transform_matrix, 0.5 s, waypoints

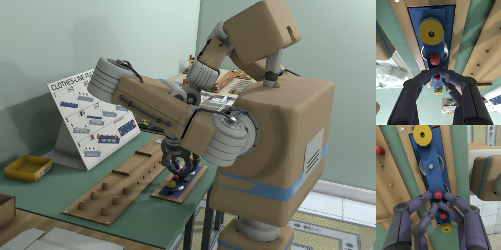R 276 -8 48, 0 0 -100, -100 7 0, 25, tips 0 -22 146, 0 20 146. L 276 21 42, 9 -43 -90, 98 19 1, 0, tips 0 8 143, 0 -6 144. Base. Camera -325 1147 635, 44 -84 -32, -87 -49 9
right matrix: -0.065 -0.998 -0.004 0.276 -0.998 0.065 0.003 -0.008 -0.002 0.004 -1.000 0.048; gripper: 0.025; thumb: 0.000 -0.022 0.146; index: 0.000 0.020 0.146
left matrix: -0.166 0.982 0.092 0.276 0.885 0.190 -0.425 0.021 -0.435 0.011 -0.900 0.042; gripper: 0.000; thumb: 0.000 0.008 0.143; index: 0.000 -0.006 0.144
base: 0.000 0.000 0.000

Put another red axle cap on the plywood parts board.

right matrix: -0.066 -0.998 -0.003 0.277 -0.998 0.066 0.002 -0.008 -0.002 0.003 -1.000 0.042; gripper: 0.018; thumb: 0.000 -0.017 0.146; index: 0.000 0.017 0.146
left matrix: -0.170 0.982 0.078 0.273 0.891 0.187 -0.414 0.023 -0.421 -0.001 -0.907 0.031; thumb: 0.000 0.007 0.144; index: 0.000 -0.004 0.144
